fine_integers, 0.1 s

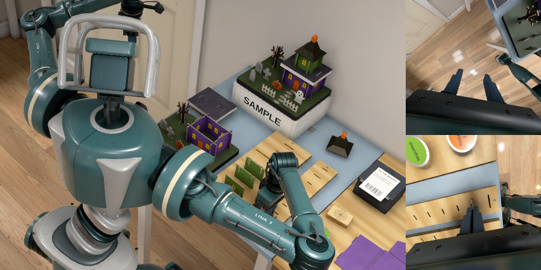R 292 -345 39, 0 1 -100, -99 15 0, 2. L 470 314 198, 0 -1 -100, -82 -57 1, 48. Base. Camera -681 -666 1320, 61 36 -71, 58 -81 9
29239,-34504,3883,-20495,23758,97,246,47002,31389,19811,27788,-14474,-16,4765,0,0,0

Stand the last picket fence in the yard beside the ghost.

29214,-33282,7283,-20499,23785,92,35,47011,31390,19802,27788,-14473,-15,4765,-8,14,-1
